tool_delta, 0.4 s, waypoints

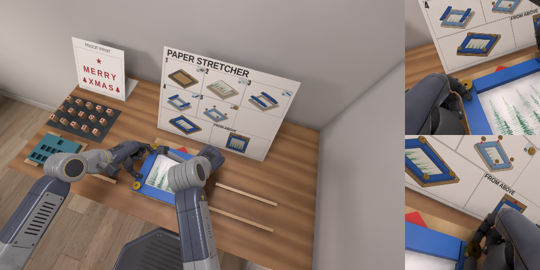R 32 636 224, 0 100 0, 56 0 83, 10, tips 17 30 107, 18 65 109, 7 45 70, -10 41 62, -22 41 56. L -166 623 219, 40 90 -14, -31 -1 -95, 47, tips 16 -4 123, 15 -89 124, 7 -43 74, -10 -40 66, -21 -39 59. Base. Camera 1470, 3 88 47, 100 -4 0

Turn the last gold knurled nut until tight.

R501501500500500500506t496496499i504503499m500500500r500500499l500500500 L496504511498500500504t495503500i499499500m500500500r500500500l500501500 B500500500
